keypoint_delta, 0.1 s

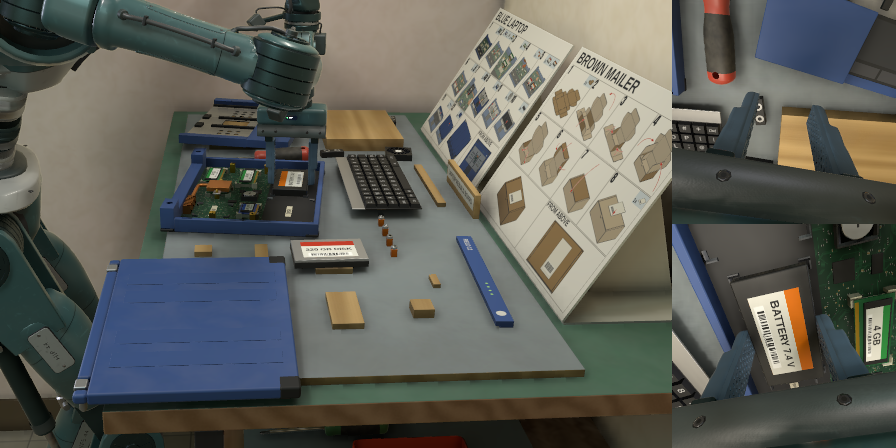R -58 470 1383, 0 100 0, -100 0 1, 55. L -53 384 1605, 0 100 0, 4 0 100, 44. Base. Camera 506, 1 37 93, 100 -3 0

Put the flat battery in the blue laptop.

R500498500488500500512500500 L500499500 B500500500
